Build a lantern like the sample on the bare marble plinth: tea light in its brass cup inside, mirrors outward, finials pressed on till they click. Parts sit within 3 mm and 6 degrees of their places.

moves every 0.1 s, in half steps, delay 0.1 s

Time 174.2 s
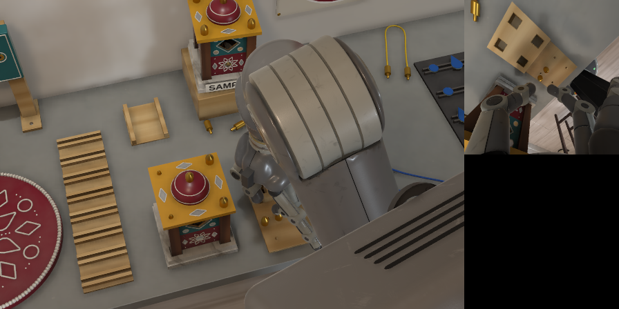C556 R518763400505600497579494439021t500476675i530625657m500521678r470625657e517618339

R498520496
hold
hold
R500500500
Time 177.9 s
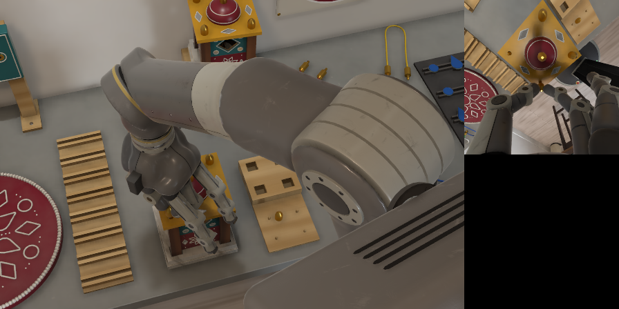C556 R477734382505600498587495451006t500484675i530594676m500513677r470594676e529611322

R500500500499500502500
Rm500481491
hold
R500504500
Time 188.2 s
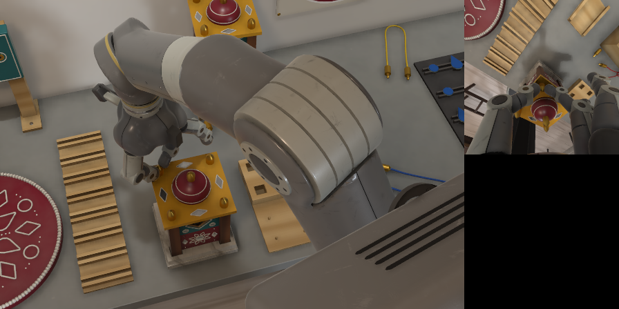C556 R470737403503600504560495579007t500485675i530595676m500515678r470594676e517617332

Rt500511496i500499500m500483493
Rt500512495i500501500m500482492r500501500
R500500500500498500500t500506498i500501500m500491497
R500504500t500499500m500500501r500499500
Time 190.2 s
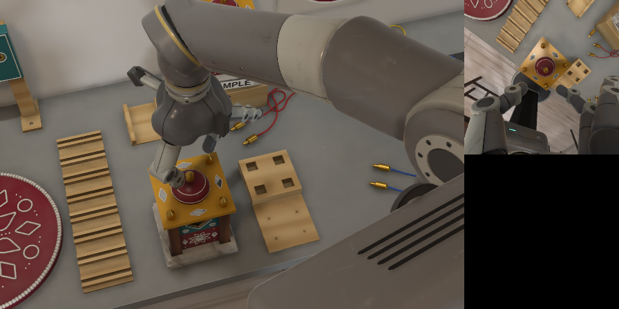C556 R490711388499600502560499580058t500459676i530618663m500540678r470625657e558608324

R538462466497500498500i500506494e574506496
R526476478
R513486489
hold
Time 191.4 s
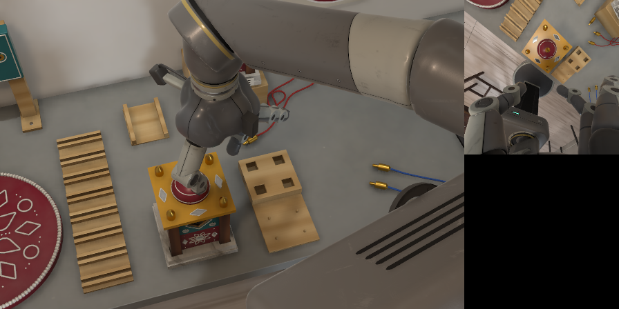C556 R496705383500600500560500580059t500457676i530619662m500540678r470625657e570609323

hold
hold
hold
hold
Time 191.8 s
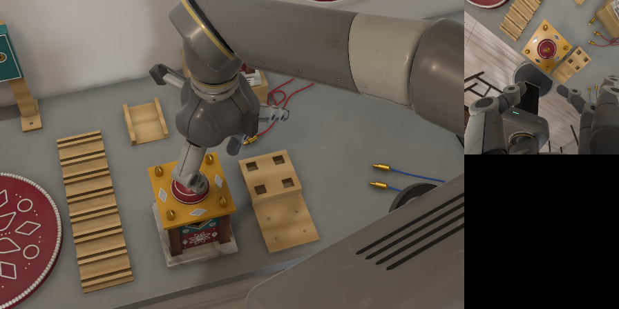C556 R496705383500600500560500580059t500457676i530619662m500540678r470625657e570609323

done
